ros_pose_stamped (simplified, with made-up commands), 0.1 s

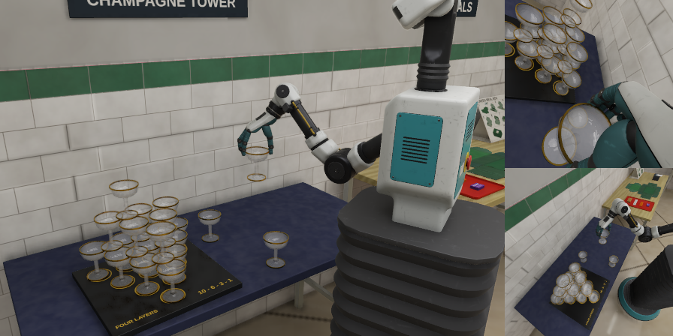R 571 -206 380, 0 0 -100, 77 64 0, 79, tips 15 1 125, 21 95 126, 4 95 125, -12 92 122, -28 94 108. Base. Camera -204 1014 825, 51 -79 -33, -84 -55 0
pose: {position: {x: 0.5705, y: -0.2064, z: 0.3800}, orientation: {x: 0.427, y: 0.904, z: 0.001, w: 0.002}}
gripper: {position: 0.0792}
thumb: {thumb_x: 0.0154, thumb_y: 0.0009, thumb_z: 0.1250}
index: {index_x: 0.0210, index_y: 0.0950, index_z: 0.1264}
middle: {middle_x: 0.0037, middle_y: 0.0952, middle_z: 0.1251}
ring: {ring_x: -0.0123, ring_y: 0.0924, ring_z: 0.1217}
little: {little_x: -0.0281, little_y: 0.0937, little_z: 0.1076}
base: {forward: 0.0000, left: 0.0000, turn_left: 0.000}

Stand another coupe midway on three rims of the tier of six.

pose: {position: {x: 0.5715, y: -0.2051, z: 0.3799}, orientation: {x: 0.426, y: 0.905, z: 0.000, w: 0.001}}
gripper: {position: 0.0641}
thumb: {thumb_x: 0.0176, thumb_y: 0.0358, thumb_z: 0.1230}
index: {index_x: 0.0202, index_y: 0.0748, index_z: 0.1275}
middle: {middle_x: 0.0041, middle_y: 0.0828, middle_z: 0.1242}
ring: {ring_x: -0.0123, ring_y: 0.0922, ring_z: 0.1217}
little: {little_x: -0.0281, little_y: 0.0937, little_z: 0.1077}
base: {forward: 0.0139, left: 0.0062, turn_left: 0.086}
